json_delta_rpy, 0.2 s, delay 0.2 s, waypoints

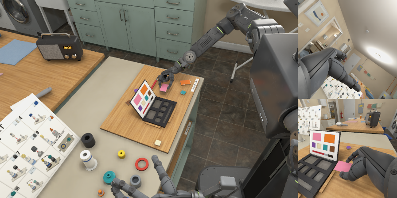R 443 -342 56, 20 65 -73, 96 -28 1, 19, tips 13 18 104, 13 62 105, 5 38 53, -9 35 47, -18 35 43. L 471 307 451, 69 -72 10, -67 -68 -29, 81, tips 13 10 103, 18 -89 104, 3 -89 105, -11 -90 102, -24 -88 86. Base. Camera 404 485 862, 11 -67 -73, -99 -8 -7

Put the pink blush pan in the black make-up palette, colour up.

{"right": {"position": {"x": -1.0, "y": 19.5, "z": 1.1}, "rotation": {"roll": 0.8, "pitch": 0.4, "yaw": 2.9}, "grip": 0.05, "thumb": {"thumb_x": 0.0, "thumb_y": 5.0, "thumb_z": -1.0}, "index": {"index_x": 0.0, "index_y": -5.0, "index_z": -1.0}, "middle": {"middle_x": 0.0, "middle_y": 0.0, "middle_z": 1.0}, "ring": {"ring_x": 0.0, "ring_y": 0.9, "ring_z": 0.1}, "little": {"little_x": 0.6, "little_y": -0.8, "little_z": 0.8}}, "left": {"position": {"x": -0.1, "y": 0.2, "z": 0.0}, "rotation": {"roll": 0.0, "pitch": -0.1, "yaw": 0.0}}, "base": {"forward": 0.0, "left": 0.4, "turn_left": 0.0}}
